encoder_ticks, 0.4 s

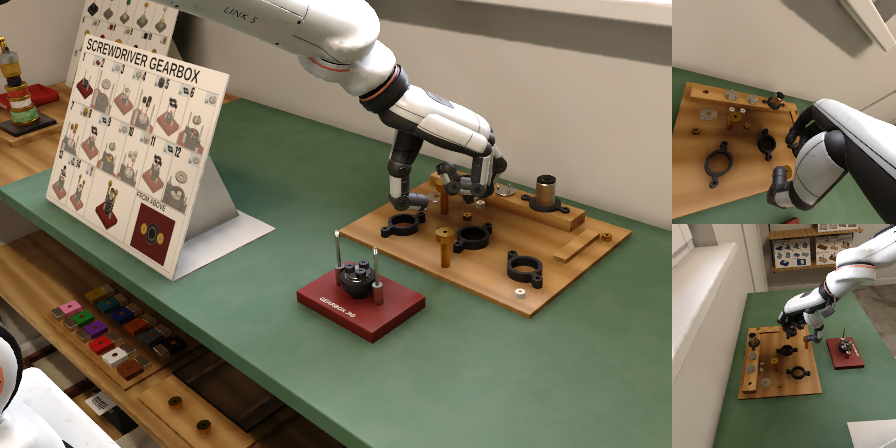R joints 2 14 105 -47 39 50, 683 -74 82, 0 0 -100, 81 -58 0, 28, tips 23 32 155, 23 101 156, 9 62 105, -14 57 94, -30 56 85. Torso joints 391. Base. Camera -20 -633 566, 58 65 -49, 71 -70 -8
2066,2212,3247,1512,2494,2620,28,23,32,155,23,101,156,9,62,105,-14,57,94,-30,56,85,391,0,0,2048

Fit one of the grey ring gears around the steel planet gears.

2034,2326,3117,1401,2652,2789,29,23,32,156,23,101,156,9,62,105,-14,57,94,-30,56,85,391,0,0,2048
